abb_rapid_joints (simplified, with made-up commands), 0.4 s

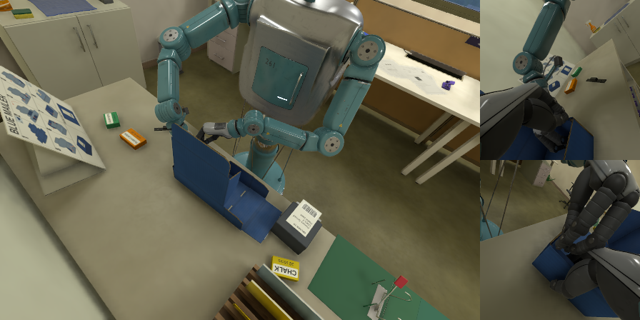R joints 68 30 -89 71 102 -51 -63, 489 -111 22, 0 -5 -100, -2 100 -5, 5, tips 16 38 123, 21 59 125, 4 59 125. L joints 34 12 -57 99 27 -46 4, 441 -99 90, 19 -29 -94, -51 79 -35, 0, tips 12 -51 121, 20 -51 125, 3 -52 125. Torso joints 334. Base. Camera 902 276 728, -58 -27 -77, -56 81 15
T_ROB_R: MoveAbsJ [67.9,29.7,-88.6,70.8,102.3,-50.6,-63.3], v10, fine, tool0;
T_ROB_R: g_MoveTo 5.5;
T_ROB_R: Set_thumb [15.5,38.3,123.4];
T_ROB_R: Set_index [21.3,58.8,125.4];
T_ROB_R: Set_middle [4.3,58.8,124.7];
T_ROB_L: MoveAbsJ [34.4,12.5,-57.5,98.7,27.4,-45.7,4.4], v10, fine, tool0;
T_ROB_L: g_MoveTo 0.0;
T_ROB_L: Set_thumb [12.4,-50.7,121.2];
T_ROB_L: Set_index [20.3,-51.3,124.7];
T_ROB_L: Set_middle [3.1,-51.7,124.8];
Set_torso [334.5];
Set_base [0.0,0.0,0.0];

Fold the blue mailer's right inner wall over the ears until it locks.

T_ROB_R: MoveAbsJ [68.5,33.1,-89.9,73.1,104.1,-50.1,-65.0], v50, fine, tool0;
T_ROB_R: g_MoveTo 0.0;
T_ROB_R: Set_thumb [15.5,45.5,121.3];
T_ROB_R: Set_index [20.5,54.2,123.5];
T_ROB_R: Set_middle [4.3,57.3,124.1];
T_ROB_L: MoveAbsJ [32.4,6.3,-54.2,106.1,12.3,-63.7,17.9], v100, fine, tool0;
T_ROB_L: g_MoveTo 62.6;
T_ROB_L: Set_thumb [15.0,-6.4,124.8];
T_ROB_L: Set_index [21.8,-85.1,125.6];
T_ROB_L: Set_middle [3.6,-87.4,125.4];
Set_torso [333.5];
Set_base [0.1,0.1,0.0];
